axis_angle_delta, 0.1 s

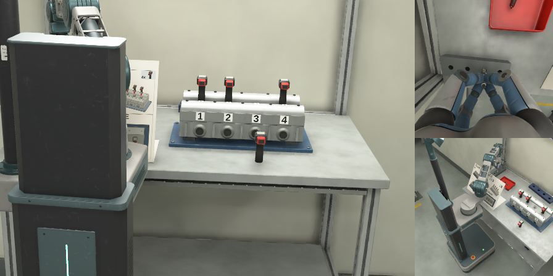R 666 290 96, 0 0 -100, -83 56 0, 3, tips 0 -11 157, 11 0 157, 0 11 157, -12 0 157. Base. Camera -1333 -370 660, 94 7 -33, 9 -100 4

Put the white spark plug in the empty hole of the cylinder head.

position: 0.0 -0.1 3.1; rotation: -0.18 0.17 -0.97 0.2; gripper: 0.0; thumb: 0.0 2.9 -2.1; index: -4.0 0.0 -3.5; middle: 0.0 -4.3 -3.8; ring: 4.1 0.0 -3.7
